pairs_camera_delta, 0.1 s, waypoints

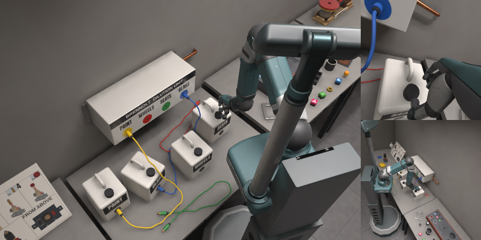R 198 -42 1647, -21 60 77, -13 -80 58, 34, tips 15 14 109, 15 81 110, 6 44 74. Base. Camera 1469, 0 -61 -79

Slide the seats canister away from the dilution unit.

position x=-9 y=+23 z=+28 rotation rx=+0.1 ry=+0.0 rz=-0.6 grip=-1 thumb thumb_x=+0 thumb_y=+0 thumb_z=+0 index index_x=+0 index_y=+0 index_z=+1 | base forward=+0 left=+0 turn_left=+0.0
